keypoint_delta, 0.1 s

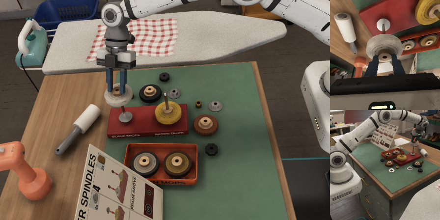R -228 706 702, -15 87 -47, 96 0 -29, 31. Base. Camera 903, -8 76 65, 99 10 0

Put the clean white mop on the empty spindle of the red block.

R500543500529501491470501509 B500500500
